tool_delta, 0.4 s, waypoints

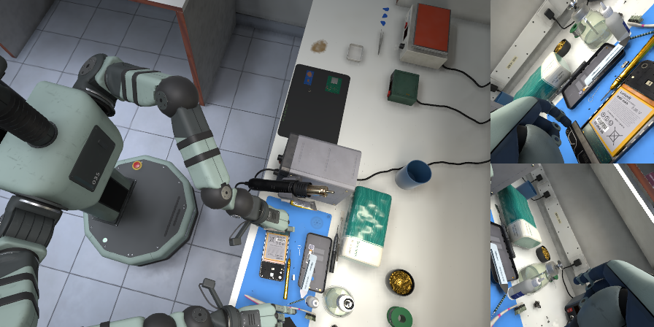R 67 784 -80, 43 89 -13, 90 -40 18, 60, tips 13 -10 103, 12 87 104, 5 37 62, -8 34 55. L 87 884 132, 3 100 -2, -99 4 16, 35, tips 12 -7 96, 13 -71 97, 5 -38 53, -8 -36 47. Camera 933, 0 94 35, 100 0 0

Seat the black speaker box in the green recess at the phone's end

R500500500500500500499t500500501i500502500m500500499r500500499 L495483517496497502485t500494500i500506499m500500500r500500500
